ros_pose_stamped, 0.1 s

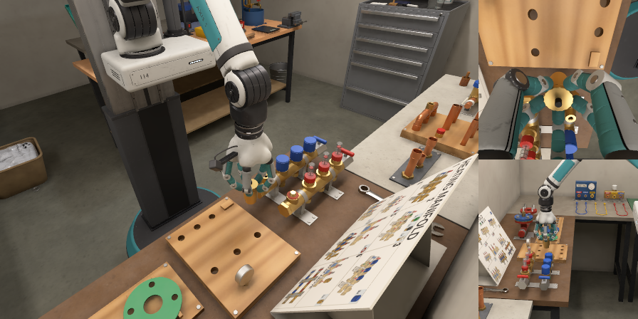R 609 -11 122, 0 0 -100, -67 74 0, 33, tips 0 -24 146, 23 -8 145, 15 20 145, -14 20 145, -23 -8 145. Base. Camera 997 -326 585, -64 47 -61, 62 78 -5
pose: {position: {x: 0.6093, y: -0.0108, z: 0.1223}, orientation: {x: 0.359, y: -0.933, z: 0.000, w: 0.003}}
gripper: {position: 0.0331}
thumb: {thumb_x: 0.0000, thumb_y: -0.0242, thumb_z: 0.1455}
index: {index_x: 0.0232, index_y: -0.0076, index_z: 0.1453}
middle: {middle_x: 0.0146, middle_y: 0.0200, middle_z: 0.1453}
ring: {ring_x: -0.0145, ring_y: 0.0200, ring_z: 0.1455}
little: {little_x: -0.0233, little_y: -0.0076, little_z: 0.1452}
base: {forward: 0.0000, left: 0.0000, turn_left: 0.000}

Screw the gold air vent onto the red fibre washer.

pose: {position: {x: 0.6287, y: 0.0183, z: 0.1352}, orientation: {x: 0.435, y: -0.900, z: -0.001, w: -0.001}}
gripper: {position: 0.0183}
thumb: {thumb_x: 0.0000, thumb_y: -0.0104, thumb_z: 0.1386}
index: {index_x: 0.0056, index_y: -0.0017, index_z: 0.1356}
middle: {middle_x: 0.0037, middle_y: 0.0051, middle_z: 0.1365}
ring: {ring_x: -0.0035, ring_y: 0.0043, ring_z: 0.1356}
little: {little_x: -0.0064, little_y: -0.0025, little_z: 0.1362}
base: {forward: -0.0001, left: 0.0000, turn_left: 0.000}
